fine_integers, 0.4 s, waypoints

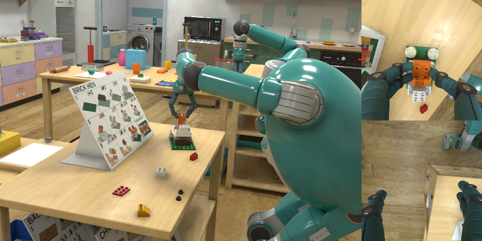R 248 -462 943, 0 1 -100, 0 100 1, 126, tips 0 -75 146, 12 74 147, -12 74 147. L 461 -213 830, 1 -1 -100, -97 -26 0, 26, tips 0 21 144, 12 -22 146, -12 -22 146. Base. Camera 286 1335 1251, 11 -95 -28, -99 -13 5
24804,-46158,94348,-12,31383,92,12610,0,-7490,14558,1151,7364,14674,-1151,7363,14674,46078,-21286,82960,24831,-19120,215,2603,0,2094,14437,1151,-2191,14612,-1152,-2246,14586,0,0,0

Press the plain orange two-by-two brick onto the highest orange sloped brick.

24805,-46153,94350,-12,31385,91,12610,0,-7487,14560,1151,7360,14675,-1152,7360,14675,45897,-20980,82445,24785,-18953,454,1149,0,443,13746,1151,-790,14193,-1152,-935,14162,0,30,-1
